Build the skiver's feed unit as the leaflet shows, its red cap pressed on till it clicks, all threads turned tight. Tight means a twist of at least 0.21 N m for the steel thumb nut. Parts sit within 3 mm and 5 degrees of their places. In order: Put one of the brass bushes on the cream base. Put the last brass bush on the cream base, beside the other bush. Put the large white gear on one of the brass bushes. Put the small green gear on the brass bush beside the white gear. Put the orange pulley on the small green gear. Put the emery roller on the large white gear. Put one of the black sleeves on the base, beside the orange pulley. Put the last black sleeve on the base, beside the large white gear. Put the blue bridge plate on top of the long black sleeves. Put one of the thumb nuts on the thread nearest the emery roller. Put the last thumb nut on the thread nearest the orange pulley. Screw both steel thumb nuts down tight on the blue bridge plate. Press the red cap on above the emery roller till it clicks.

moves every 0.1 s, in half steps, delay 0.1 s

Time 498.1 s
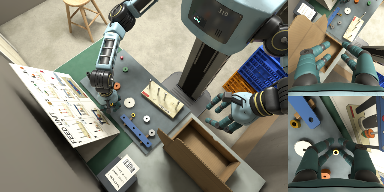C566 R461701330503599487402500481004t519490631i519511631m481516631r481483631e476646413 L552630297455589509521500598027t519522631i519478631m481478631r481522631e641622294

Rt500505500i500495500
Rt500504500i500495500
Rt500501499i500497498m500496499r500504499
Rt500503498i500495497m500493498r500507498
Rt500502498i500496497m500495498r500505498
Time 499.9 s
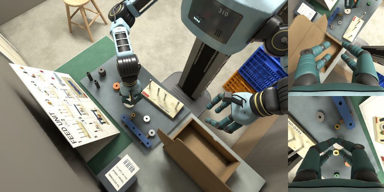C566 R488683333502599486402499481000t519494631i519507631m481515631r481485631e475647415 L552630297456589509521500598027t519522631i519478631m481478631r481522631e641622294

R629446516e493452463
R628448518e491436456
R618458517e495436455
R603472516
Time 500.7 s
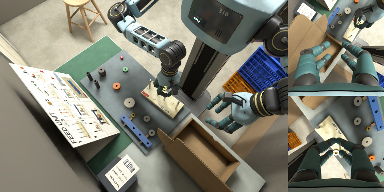C566 R523673337502599486402499481000t519494631i519507630m481515631r481485631e477637404 L552630297455589509521500598027t519522631i519478631m481478631r481522631e641622294

R503506503
Ri500497498
hold
hold
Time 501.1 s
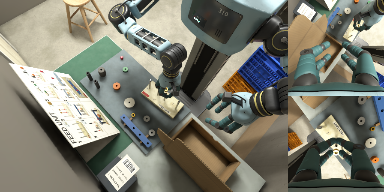C566 R524676338502599486402500481000t519494631i519507630m481515631r481485631e477639404 L552630297455589509521500598027t519522631i519478631m481478631r481522631e641622294

hold
R501500490i500496499
R502502480
R503504479
R502506486
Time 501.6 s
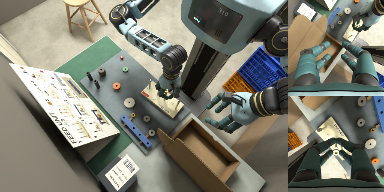C566 R525676335503599487402500481000t519494631i519507630m481515631r481485631e478638403 L552630297455589509521500598027t519522631i519478631m481478631r481522631e641622294

R501508496
R501508501
R500512503
R500512503
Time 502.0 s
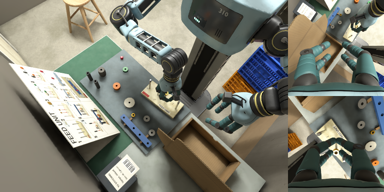C566 R525678334503599487402500481000t519494631i519507631m481515631r481485631e479638402 L552630297455589509521500598027t519522631i519478631m481478631r481522631e641622294

R500510503
hold
Rt500501499
hold
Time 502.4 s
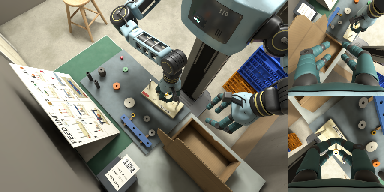C566 R525679334503599487402500481000t519494631i519507631m481515631r481485631e479639402 L552630297455589509521500598027t519522631i519478631m481478631r481522631e641622294

hold
hold
R500512503
R500526503
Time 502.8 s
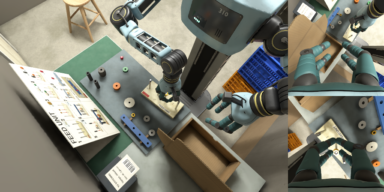C566 R525679334503599486402500481000t519493630i519507630m481515631r481485631e479639402 L552630297455589509521500598027t519522631i519478631m481478631r481522631e641622294

R500544503
R500554503t500502499
R500558503
R500558503
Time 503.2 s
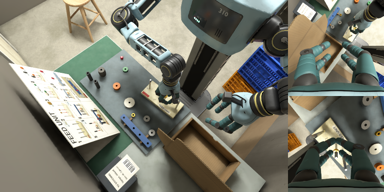C566 R525686334503599487402500481000t519493630i519507630m481515631r481485631e479641403 L552630297455589509521500598027t519522631i519478631m481478631r481522631e641622294

R500554503
R500546503
R500530503
hold
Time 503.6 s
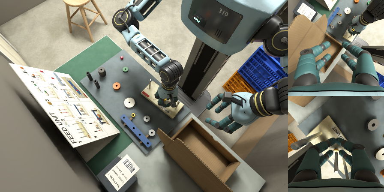C566 R525695334503599487402500481000t519493630i519507630m481515631r481485631e480645404 L552630297455589509521500598027t519522631i519478631m481478631r481522631e641622294

R500504503
hold
hold
hold
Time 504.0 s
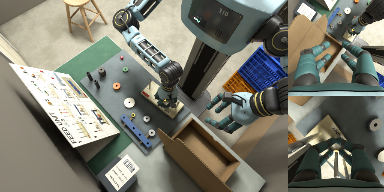C566 R525696334503599486402500481000t519493630i519507630m481515631r481485631e480645405 L552630297455589509521500598027t519522631i519478631m481478631r481522631e641622294

Rt500501500i500499499m500495498r500504499
Rt500494500i500505500m500499499r500500499
Rt500487501i500512501m500504500r500496500
Rt500486501i500514501m500505500r500495500
Rm500505500r500495500
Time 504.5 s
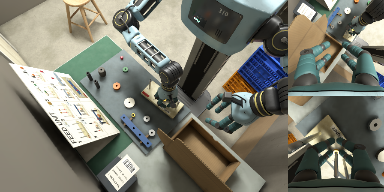C566 R525696334503599486402500481012t519485631i519513631m481517631r481483631e480645405 L552630297455589509521500598027t519522631i519478631m481478631r481522631e641622294

Rt500496500m500503500r500497500
Ri500502500r500499500
Rt500501500
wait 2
R500470503 L483516512500470497500t500499500i500501500m500501500r500499500
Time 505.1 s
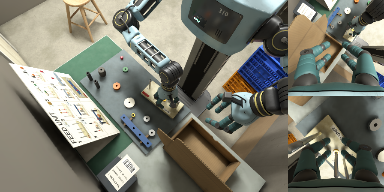C566 R525696334503599486402500481025t519479631i519521631m481521631r481479631e480645405 L552630297455589509521500598027t519522631i519478631m481478631r481522631e641622294

R499440504e494484495 L467534521500440494500
R492404509e488474495 L453546527500416492500
R484388518e482464499 L447550530501408493500
R467384532499500499500 L445550531500406494500e400528476
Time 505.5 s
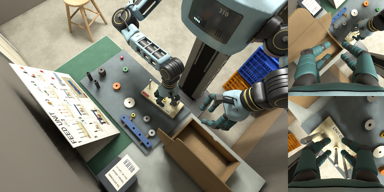C566 R525689334503599486402500481025t519480631i519521631m481521631r481479631e480643404 L548635299457590499496500600025t519521631i519479631m481479631r481521631e636625292

R454390547496502499500 L445550531503406494500e394510479
R436406563493506499500 L445550531503404494500e393490480
R422422578490508499500 L445550531503404494500e390476486
R414438587487510499500 L446552529504404496500e392466493
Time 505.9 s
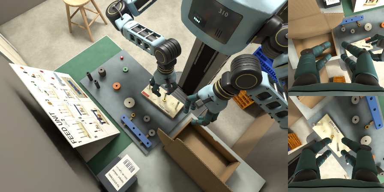C566 R518671340503599484402500482025t519480631i519521631m481521631r481479631e473637409 L539644303467592480445499584025t519521631i519479631m481479631r481521631e620628288

R410446591487510499500 L446552529505406494500e397462497
R410450591489510498500 L447552528507406495500e397460506
R409452590490510499500 L447552525506406497500e399458513
R409452590490510499500 L447552525507406498500e404456518
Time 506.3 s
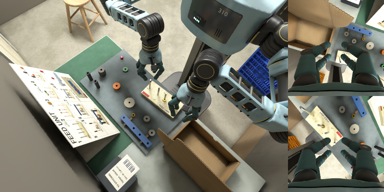C566 R503661354503597476401500487025t519480631i519521631m481521631r481479631e465634428 L530652307485594469410500544025t519521631i519479631m481479631r481521631e602622287

R409452590490510499500 L447552525507406501500e412454522
R409452590490508499500 L447552525509406502500
R409452590490508499500 L447550522507404504500
R409452590489508500500 L448552520507404504500e426490533
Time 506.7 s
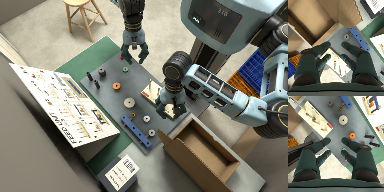C566 R488653368503595470400500493025t519480631i519521631m481521631r481479631e463629451 L522661310503595470400500492025t519521631i519479631m481479631r481521631e587615290

R413454586490510502500 L450552522507406504500e432496535
R428472572492508500500 L448552520506406505500
R446492556494506500500 L450552522506406508500
R467504532 L450554519506406508500
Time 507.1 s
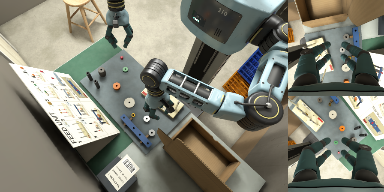C566 R473646382501593464400500497025t519480631i519521631m481521631r481479631e469621473 L513670314516597479419501442025t519521631i519479631m481479631r481521631e575615296

R485504516499502501500 L451554520505406510500
L451554520505406510500
L450552522502406510500
L450552522502406510500
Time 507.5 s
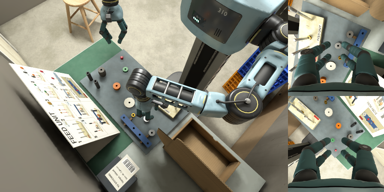C566 R469647386501593462400500499025t519480631i519521631m481521631r481479631e473618480 L503680318520598493467500406025t519521631i519479631m481479631r481521631e566622303

L453552522500406511500
L457548520499406510500
L465544517499412510500
L472546512499436507500
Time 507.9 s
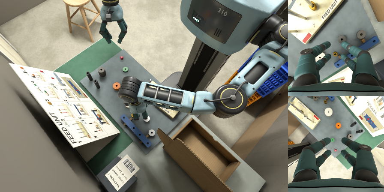C566 R469647386500593462400500499025t519480631i519521631m481521631r481479631e473618480 L495689322516599503520500402025t519521631i519479631m481479631r481521631e561627308

L481546509
L489536506
hold
L501506501
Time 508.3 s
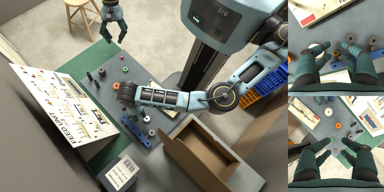C566 R469647386500593462400500499025t519480631i519521631m481521631r481479631e473618480 L491695323513599506540500408025t519521631i519479631m481479631r481521631e560630311

hold
hold
hold
hold
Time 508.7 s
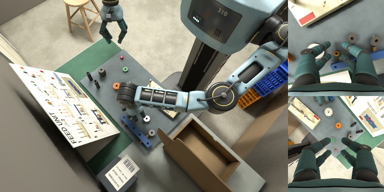C566 R469647386500593462400500499025t519480631i519521631m481521631r481479631e473618480 L491696323513599506540500408025t519521631i519479631m481479631r481521631e560631311

R504500498 L504498501
hold
R506500497 L506498500
hold
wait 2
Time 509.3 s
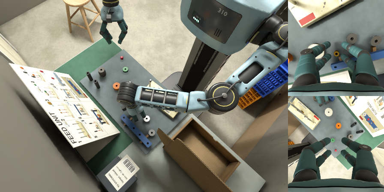C566 R469647385500593462400500499025t519480631i519521631m481521631r481479631e473618479 L491696323513599506540500408025t519521631i519479631m481479631r481521631e560631311

L504502498
L504506496
L504514496
L504520496
L503524500
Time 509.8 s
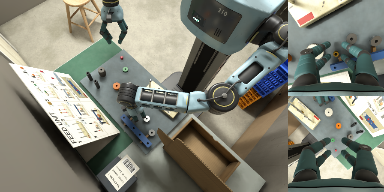C566 R469647385500593462400500499025t519480631i519521631m481521631r481479631e473618479 L491697323513599506540500408025t519521631i519479631m481479631r481521631e560631311

L503524500
L503518500
hold
hold
